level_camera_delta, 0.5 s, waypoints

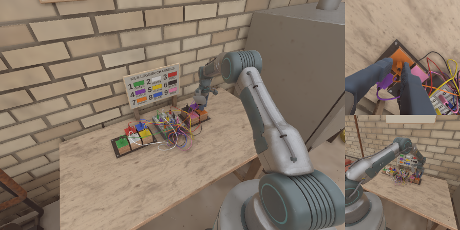R 174 664 859, -2 100 -3, -55 -4 -84, 25. Base. Camera 760, -2 64 77, 100 3 0

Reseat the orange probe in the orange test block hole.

R498470496 B500500500
